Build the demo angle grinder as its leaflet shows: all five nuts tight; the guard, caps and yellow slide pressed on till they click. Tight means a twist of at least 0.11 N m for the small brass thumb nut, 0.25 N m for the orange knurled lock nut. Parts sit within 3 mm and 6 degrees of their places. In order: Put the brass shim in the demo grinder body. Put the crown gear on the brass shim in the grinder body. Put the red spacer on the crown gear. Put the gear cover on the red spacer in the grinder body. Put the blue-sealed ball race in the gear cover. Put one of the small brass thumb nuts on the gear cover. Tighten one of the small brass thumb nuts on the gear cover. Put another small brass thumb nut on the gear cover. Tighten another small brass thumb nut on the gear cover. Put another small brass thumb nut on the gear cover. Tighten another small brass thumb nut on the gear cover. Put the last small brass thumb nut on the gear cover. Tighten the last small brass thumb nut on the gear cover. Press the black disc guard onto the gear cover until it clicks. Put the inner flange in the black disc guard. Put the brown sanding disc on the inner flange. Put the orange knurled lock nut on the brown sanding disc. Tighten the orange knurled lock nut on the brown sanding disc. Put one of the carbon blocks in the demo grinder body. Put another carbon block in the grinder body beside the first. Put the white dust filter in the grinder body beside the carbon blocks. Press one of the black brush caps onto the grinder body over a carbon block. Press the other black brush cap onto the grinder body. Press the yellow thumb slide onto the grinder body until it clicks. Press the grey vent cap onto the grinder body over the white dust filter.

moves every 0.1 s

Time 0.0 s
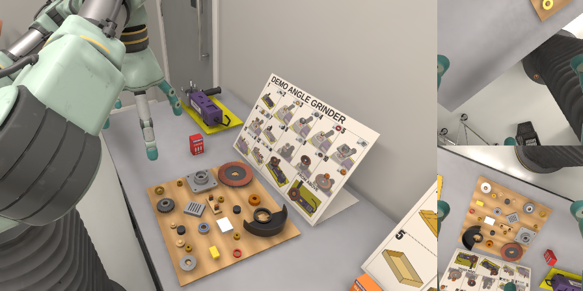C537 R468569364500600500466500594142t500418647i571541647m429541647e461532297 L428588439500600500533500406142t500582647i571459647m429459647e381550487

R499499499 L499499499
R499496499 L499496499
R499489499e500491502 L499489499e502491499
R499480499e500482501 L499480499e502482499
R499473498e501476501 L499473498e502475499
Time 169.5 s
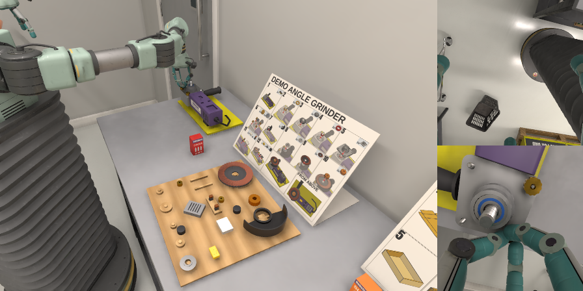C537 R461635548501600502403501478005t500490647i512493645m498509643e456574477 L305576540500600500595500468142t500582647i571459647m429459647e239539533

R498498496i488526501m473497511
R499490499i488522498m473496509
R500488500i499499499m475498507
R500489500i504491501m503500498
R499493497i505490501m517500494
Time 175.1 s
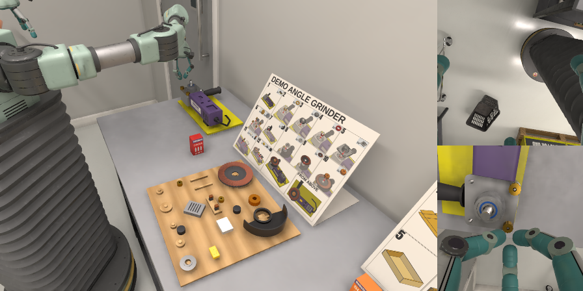C537 R462621543500600500401500485014t500484646i512507646m488507646e460565472 L306577540500600500595500468142t500582647i571459647m429459647e239538533

R514465450500497500500
R516472445499497500500m498501500
R517477443499497500500
R517481442499497501500
R517484442500497501500
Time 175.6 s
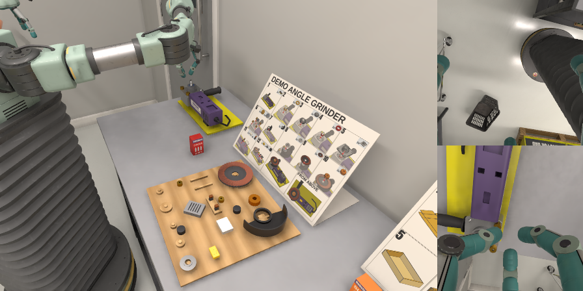C537 R469609521501600500402501481022t500481647i517510647m484510647e470559448 L306576540500600500595500468142t500582647i571459647m429459647e239539533

R517487441500497501500
R517489440499497500500
R518491440499497500500
R518492440499497500500
R517494440500497500500
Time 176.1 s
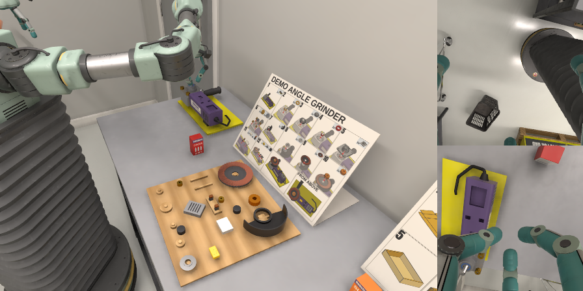C537 R479604491500600500403500476022t500481647i517510647m484510647e474559421 L306576540500600500595500468142t500582647i571459647m429459647e239539533

R517496440500497500500
R517497440499497500500
R517498440499497500500
R517499440499497500500
R517501440500497500500
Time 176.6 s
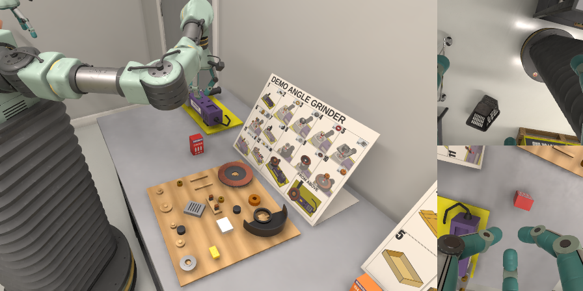C537 R488603463500600500404500471022t500481647i517510647m484510647e471566397 L306576540500600500595500468142t500582647i571459647m429459647e239539533

R517502440500497500500
R517504440499497500500e483506458 Le502500501
R517505440499497500500e481498458
R517506440e479490459 Le502500501
R517507440500497499500e478490463
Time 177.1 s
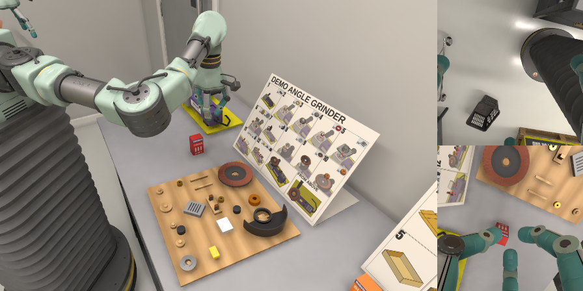C537 R497606435499600501406500467022t500481647i517510647m484510647e463568376 L306576540500600500595500468142t500582647i571459647m429459647e239538533

R517509440499497499500
R517511441500497499500
R517514442500497500500
R516517442500497500500
R516519443e485504482
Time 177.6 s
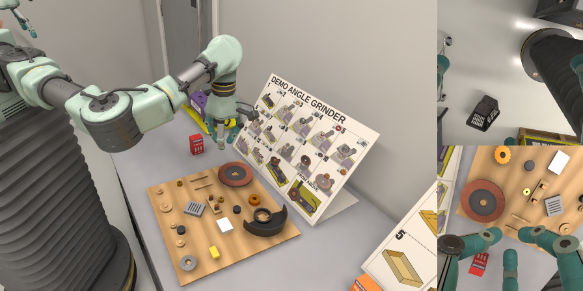C537 R506612407499600501408500462022t500481647i517510647m484510647e453566362 L306576540500600500595500468142t500582647i571459647m429459647e239539533

R516522444499497499500e487508487
R515526447500497499500e491511490
R514531450500497499500e492511492
R512537454500497499500e495515495
R510539463e499517499
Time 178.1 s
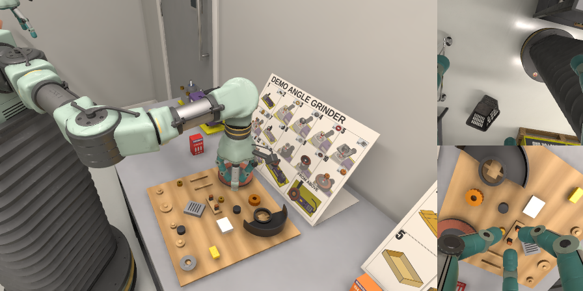C537 R513626383500600500409500458022t500481647i517510647m484510647e448571357 L306576540500600500595500468142t500582647i571459647m429459647e239539533

R507539474500498500500e500519502
R504533484500498500500e500518503
R501525492
R499516497499499499500
hold
